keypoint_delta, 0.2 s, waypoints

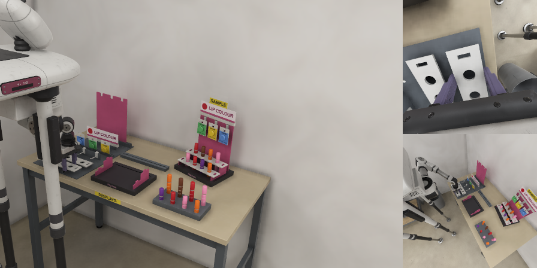R -587 916 1643, 0 100 0, -45 0 -89, 53. Base. Camera 948, 3 39 92, 100 -8 0

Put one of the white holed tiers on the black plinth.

R528469498496500490506500507 B499500500
